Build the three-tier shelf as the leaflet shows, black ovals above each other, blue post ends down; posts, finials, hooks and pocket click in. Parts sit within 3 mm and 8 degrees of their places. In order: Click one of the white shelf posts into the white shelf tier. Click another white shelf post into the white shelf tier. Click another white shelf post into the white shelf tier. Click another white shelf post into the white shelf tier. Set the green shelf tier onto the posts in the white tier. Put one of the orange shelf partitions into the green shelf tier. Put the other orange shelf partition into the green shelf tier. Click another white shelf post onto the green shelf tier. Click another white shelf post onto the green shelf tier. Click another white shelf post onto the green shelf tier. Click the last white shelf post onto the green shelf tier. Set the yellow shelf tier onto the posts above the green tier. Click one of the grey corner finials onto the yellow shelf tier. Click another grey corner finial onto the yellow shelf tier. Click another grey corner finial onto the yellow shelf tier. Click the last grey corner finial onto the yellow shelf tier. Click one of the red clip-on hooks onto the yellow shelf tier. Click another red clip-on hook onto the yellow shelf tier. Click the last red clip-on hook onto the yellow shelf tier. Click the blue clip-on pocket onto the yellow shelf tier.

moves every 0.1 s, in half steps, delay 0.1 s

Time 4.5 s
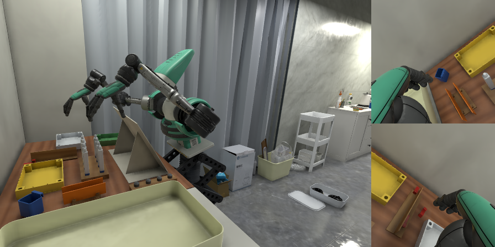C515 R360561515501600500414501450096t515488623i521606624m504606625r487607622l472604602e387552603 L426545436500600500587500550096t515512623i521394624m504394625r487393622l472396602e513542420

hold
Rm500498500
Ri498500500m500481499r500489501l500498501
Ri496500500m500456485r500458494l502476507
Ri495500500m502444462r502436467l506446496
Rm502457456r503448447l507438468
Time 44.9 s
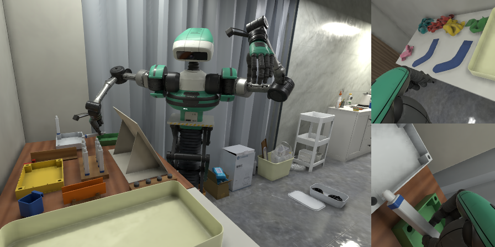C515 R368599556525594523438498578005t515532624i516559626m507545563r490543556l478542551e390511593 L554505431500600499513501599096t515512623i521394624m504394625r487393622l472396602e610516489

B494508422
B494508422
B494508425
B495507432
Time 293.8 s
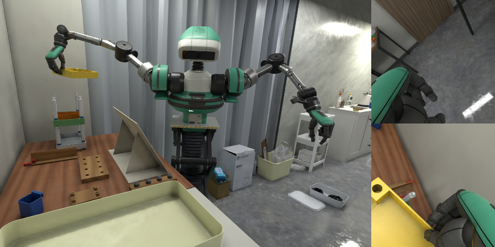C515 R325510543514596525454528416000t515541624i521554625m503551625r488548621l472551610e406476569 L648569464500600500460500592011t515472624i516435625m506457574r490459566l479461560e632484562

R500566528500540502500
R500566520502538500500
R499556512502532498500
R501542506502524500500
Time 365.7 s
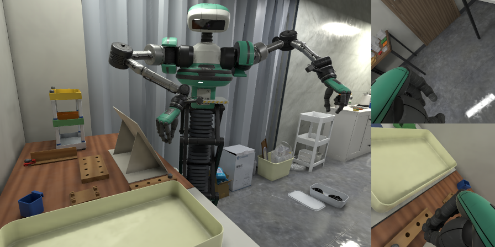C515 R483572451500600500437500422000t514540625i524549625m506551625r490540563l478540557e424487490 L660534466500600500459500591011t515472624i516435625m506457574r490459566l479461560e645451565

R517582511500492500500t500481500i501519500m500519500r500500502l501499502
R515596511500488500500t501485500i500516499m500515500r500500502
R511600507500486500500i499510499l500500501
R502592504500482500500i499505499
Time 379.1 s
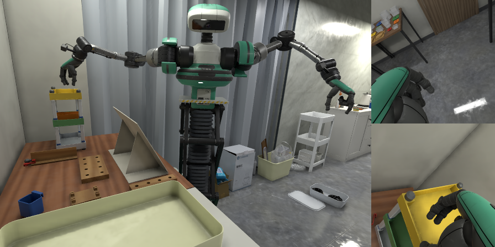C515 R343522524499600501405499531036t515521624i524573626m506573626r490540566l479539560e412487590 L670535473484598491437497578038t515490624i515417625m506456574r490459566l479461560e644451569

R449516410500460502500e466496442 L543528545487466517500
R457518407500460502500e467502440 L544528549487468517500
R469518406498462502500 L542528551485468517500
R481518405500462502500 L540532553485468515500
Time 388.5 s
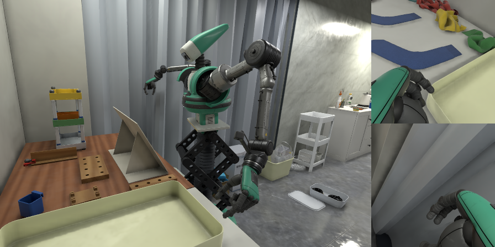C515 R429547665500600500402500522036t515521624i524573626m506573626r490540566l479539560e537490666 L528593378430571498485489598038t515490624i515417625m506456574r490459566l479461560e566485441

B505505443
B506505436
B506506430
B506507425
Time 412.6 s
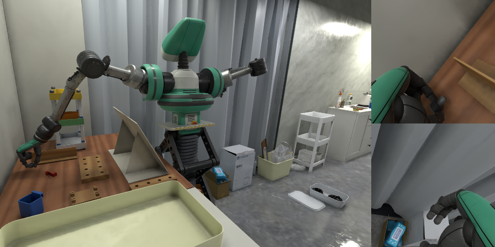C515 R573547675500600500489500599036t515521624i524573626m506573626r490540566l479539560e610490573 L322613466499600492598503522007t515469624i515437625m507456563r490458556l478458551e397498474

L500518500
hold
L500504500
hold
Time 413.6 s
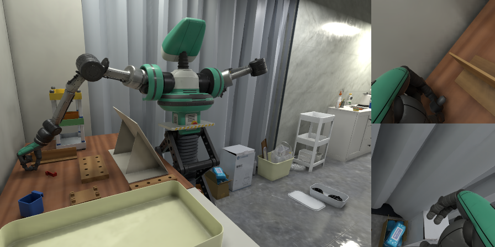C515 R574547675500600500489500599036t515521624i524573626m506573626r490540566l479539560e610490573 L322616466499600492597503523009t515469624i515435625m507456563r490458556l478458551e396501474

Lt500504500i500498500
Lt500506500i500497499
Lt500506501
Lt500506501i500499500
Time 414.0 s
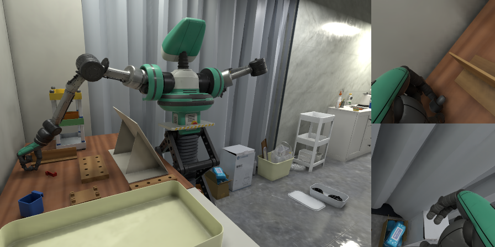C515 R574547675500600500489500599036t515521624i524573626m506573626r490540566l479539560e610490573 L322617466499600492597503523013t515472624i515432625m507456563r490458556l478458551e396501474

Lt500505501
L500502500504498502500t500505501
L501502498512496503500i500501500
L500500496522496506500
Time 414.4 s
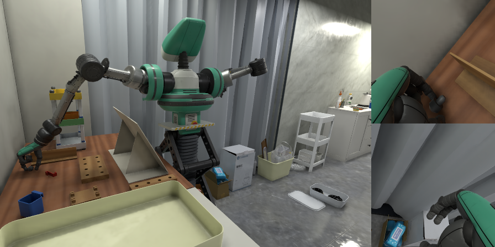C515 R574547675500600500489500599036t515521624i524573626m506573626r490540566l479539560e610490573 L322616466499600494597503524016t514474624i515432625m507456563r490458556l478458551e396501474

L501500494530494508500t501504500
L502500492533494509500
L502498492535492510500t501501500
L502500492535492510500m500500502r500501502l500501501
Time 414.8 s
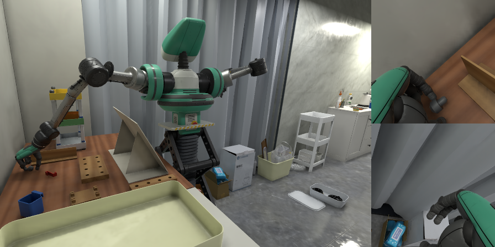C515 R574547675500600500489500599036t515521624i524573626m506573626r490540566l479539560e610490573 L322617466493599514596503528019t515478624i515432625m507456563r490458556l478458551e403506467

L502500492535492510500t500499500m500501504
L502500492535492510500t500498500i500499500m500500506r500501506l501502505
L503500493536492513500m500500506
L503502493536492513500m499500506r500500503
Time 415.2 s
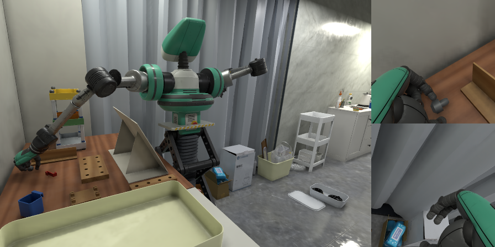C515 R574547675500600500489500599036t515521624i524573626m506573626r490540566l479539560e610490573 L322617465485592537594502534018t515477624i515432625m507456567r490459560l478460554e413515460

L503502493534492512500m499500505r500500502l500500502e543560485
L501502494534492512500m500501503r500500502l500500502
L503502495534492512500m500500502
L503502495528492511500r500500502l500500502
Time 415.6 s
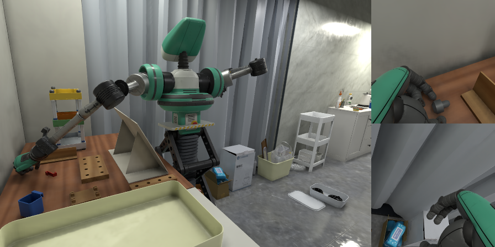C515 R574547675500600500489500599036t515521624i524573626m506573626r490540566l479539560e610490573 L323617465475578557592501540017t516476624i515431625m506457573r490459563l478461557e421527456

L502502496521494508500m500499501r500500502
L501502498513496506500r500500502l500500502
hold
Ll501500501
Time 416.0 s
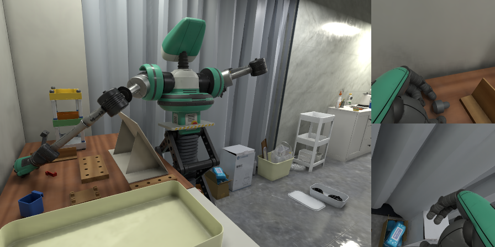C515 R574547675500600500489500599036t515521624i524573626m506573626r490540566l479539560e610490573 L323617465469569566590500543017t516476624i515431625m506456574r490459565l478461559e425535457

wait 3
L498500499t499497500i500502500
Lt499495500i500504500
Lt500495500
Lt500495500i500504500
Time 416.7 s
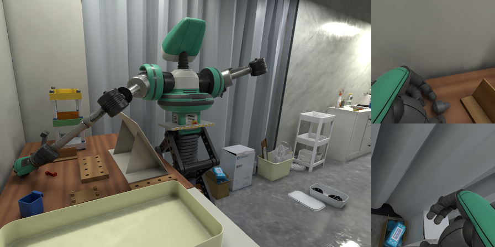C515 R574547675500600500489500599036t515521624i524573626m506573626r490540566l479539560e610490573 L323617464469569566590500543015t515474624i515432625m507456574r490459566l479461560e425535457

Lt500495500i500504500
L500500500i500504500
Lt500498499i500502499
Lt501492497i501508497m500500498r500500498l500500498
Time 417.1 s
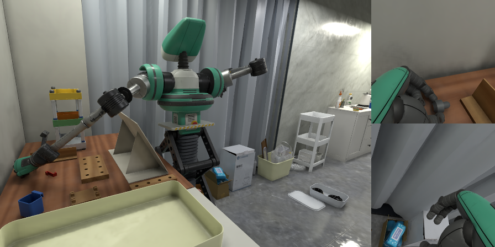C515 R574547675500600500489500599036t515521624i524573626m506573626r490540566l479539560e610490573 L323617464469569566590500543009t515470625i515435626m507456574r490459566l479461560e425535457

Lt501486496i502513496m500500497r500500497
Lt501484495i502514496l501500497
Lm500500497r500500497
Li502514496m500500497r500500497l501500498
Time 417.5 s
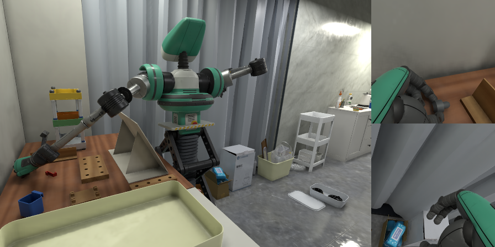C515 R574547675500600500489500599036t515521624i524573626m506573626r490540566l479539560e610490573 L323617464469569566590500543007t515468624i515437625m507456572r490459563l479461558e425535457

Lm500500497l500500498
Lt502486496m500500497r500500497l500500498
hold
Lm500500497r500499497l500499498
L499488502
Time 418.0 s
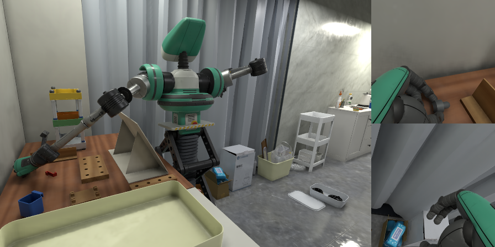C515 R574547675500600500489500599036t515521624i524573626m506573626r490540566l479539560e610490573 L323617464469569566590500543007t515468624i515437625m507456567r490460559l479460554e425535457

L499466502m500500497r500499498l500499498
L501440503
L500416504501502498500
L497398512498504499500m500499498r500499499l500499499
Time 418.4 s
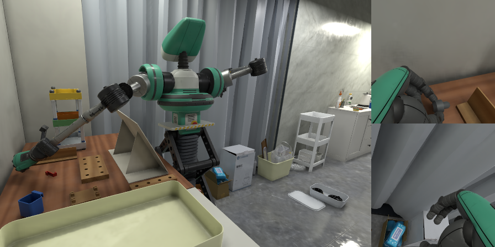C515 R573547675500600500489500599036t515521624i524573626m506573626r490540566l479539560e610490573 L322609465468569565590500543007t515468624i515437625m507456564r490459557l478459552e426530455

L493388519496508498500
L490384526496510498500
L488386534495512497500e493400514
L485388541493514497500e489404523
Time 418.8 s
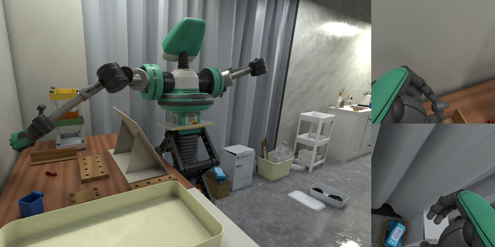C515 R574547675500600500489500599036t515521624i524573626m506573626r490540566l479539560e610490573 L321586469473571565592500538007t515468624i515437625m507455562r490458557l478458551e426510454

L484390548491518496500
L481392553490520497500r499499499
L479396559488522497500
L478398565486526498500
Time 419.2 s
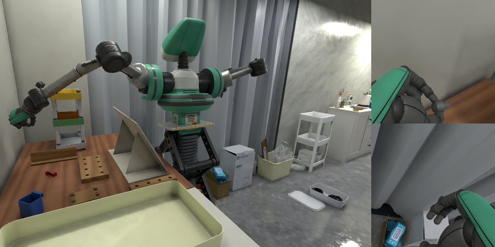C515 R574547675500600500489500599036t515521624i524573626m506573626r490540566l479539560e610490573 L318564478482576562596501527007t515468624i515437625m507455562r490457556l478458551e423490461

L478402569484528497500
L478406574483530499500
L476408577483532499500
L476414577480534499500e474460550
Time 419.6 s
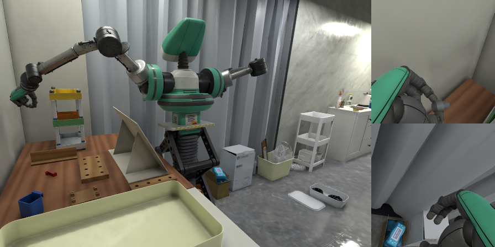C515 R574547675500600500489500599036t515521624i524573626m506573626r490540566l479539560e610490573 L314545493495584554600501507007t515468624i515437625m507455562r490457556l478458551e418475473

L478420578479534501500e475470548
L479428576479534503500
L482434575480534504500
L483438574481534507500
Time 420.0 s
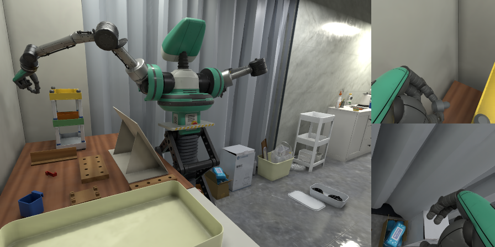C515 R574547675500600500489500599036t515521624i524573626m506573626r490540566l479539560e610490573 L310529508506591540599501483007t515468624i515437625m507455562r490457556l478458551e412468483

L485444573481536507500
L486450571480536508500
L488452572480534510500
L489456570481534511500
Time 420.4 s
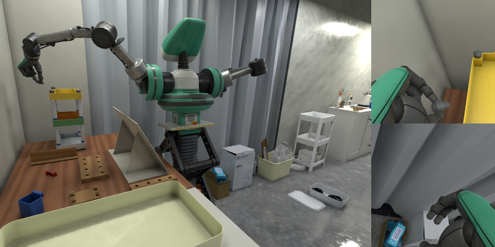C515 R574547675500600500489500599036t515521624i524573626m506573626r490540566l479539560e610490573 L307518522510596525591501459007t515468624i515437625m507455562r490457556l478458551e407466492

L491458571483534512500
L492464567485534513500
L495468566484534515500
L496472564484534515500
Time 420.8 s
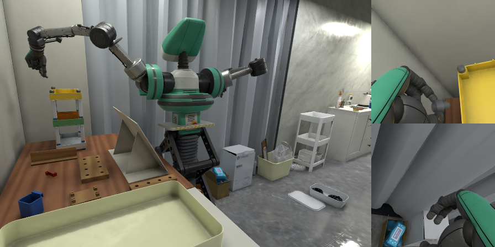C515 R574547675500600500489500599036t515521624i524573626m506573626r490540566l479539560e610490573 L305510536506599510579502438007t515468624i515437625m507455562r490457556l478458551e402465500

L497474567486534515500e481506522
L499476566488534516500e482510514
L500480564488534516500e483514507
L504484562489534519500e485510508
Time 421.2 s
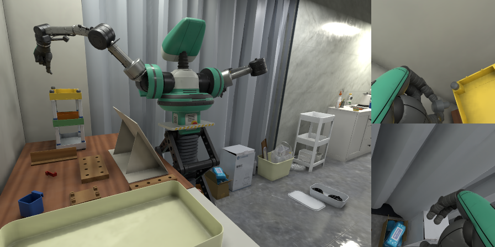C515 R573547675500600500489500599036t515521624i524573626m506573626r490540566l479539560e610490573 L304505549496600499561502421007t515468624i515437625m507455562r490457556l478458551e398466505

L505486560491536520500e489506508
L509492560491536520500e489508504
L511498561492534521500e490510502
L514502558494534522500e496506498
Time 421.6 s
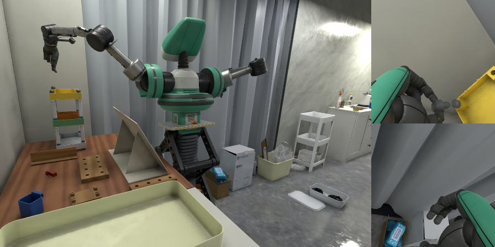C515 R574547675500600500489500599036t515521624i524573626m506573626r490540566l479539560e610490573 L305503561482598494540502408007t515468624i515437625m507455562r490457556l478458551e396467507

L519508553495534520500
L521512548497534521500
L525520545499534521500
L528526538499536521500
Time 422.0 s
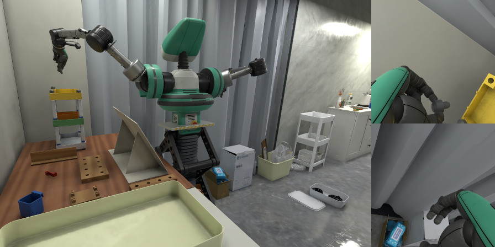C515 R574547675500600500489500599036t515521624i524573626m506573626r490540566l479539560e610490573 L307505571468595496520502402007t515468624i515437625m507455562r490457556l478458551e395468506

L531530533500536522500
L533536524500534522500
L532538516503534521500
L533538509504534520500
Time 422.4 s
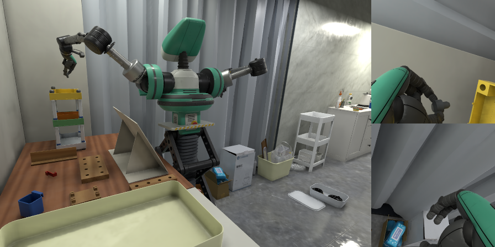C515 R574547675500600500489500599036t515521624i524573626m506573626r490540566l479539560e610490573 L313510578453588504495502400007t515468624i515437625m507455562r490457556l478458551e396471500

L533540505506536520500
L530540501506536520500
L530540497507534519500
L525536494507530517500
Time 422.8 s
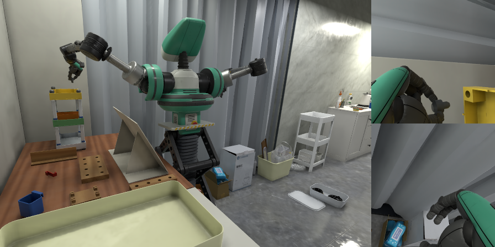C515 R574547675500600500489500599036t515521624i524573626m506573626r490540566l479539560e610490573 L319518580443580520470503405007t515468624i515437625m507455562r490457556l478458551e395479489

L520528496505524513500
L512518499503516508500
hold
hold
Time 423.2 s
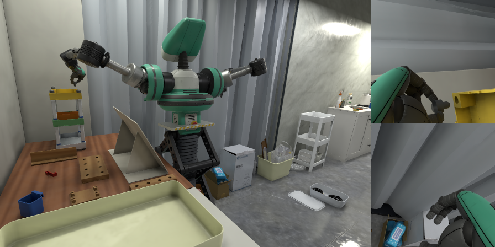C515 R574547675500600500489500599036t515521624i524573626m506573626r490540566l479539560e610490573 L323524580440573533453502412007t515468624i515437625m507455562r490457556l478458551e394487483

hold
hold
L503506499
L506512501499500502500
L505516503
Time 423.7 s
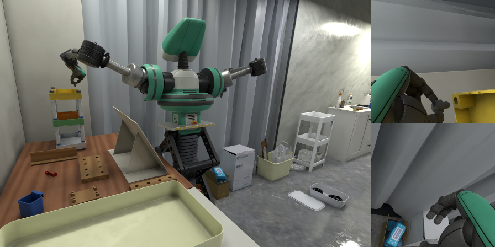C515 R574547675500600500489500599036t515521624i524573626m506573626r490540566l479539560e610490573 L323524580440573533453502412007t515468624i515437625m507455562r490457556l478458551e394488483

L503514504501500503500
L502514501
L500514500
L500514500
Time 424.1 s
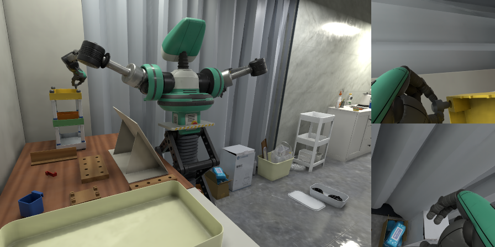C515 R574547675500600500489500599036t515521624i524573626m506573626r490540566l479539560e610490573 L324527580439572533453502412007t515468624i515437625m507455562r490457556l478458551e395488482

L500514500
L500508500
hold
L500500500
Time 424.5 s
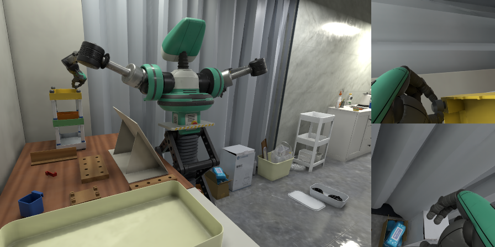C515 R574547675500600500489500599036t515521624i524573626m506573626r490540566l479539560e610490573 L324530580439572533453502412007t515468624i515437625m507455562r490457556l478458551e394489482

hold
hold
L502504501t504475490i504524490m500500501r500500501
L502506501499500502500
L502506501t501492498i501508498r501500500
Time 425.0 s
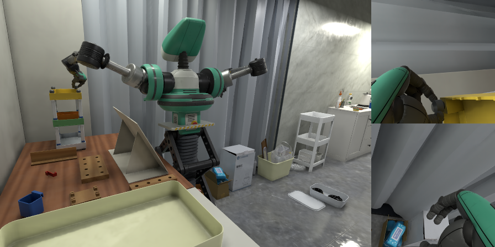C515 R574547675500600500489500599036t515521624i524573626m506573626r490540566l479539560e610490573 L324531580439572533453502412007t515468624i515437625m507455562r490457556l478458551e394489482

Lt499501500i500499500m500500499r500500499
Lt499502500i500498500m500500499
Lt500502500i500498500
Lt500502500i500498500
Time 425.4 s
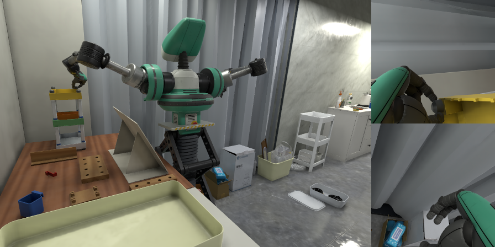C515 R574547675500600500489500599036t515521624i524573626m506573626r490540566l479539560e610490573 L324531580439572533453501412010t515470624i515435625m507455562r490457556l478458551e394489482

Lt500507500i500494500m500500502r500500501l500501501
Lm500501506r500503503l500500503
Li500496500r500502506l500501503
Lm499500506r500501504l501502506
Lt501501500m499500506r500500503
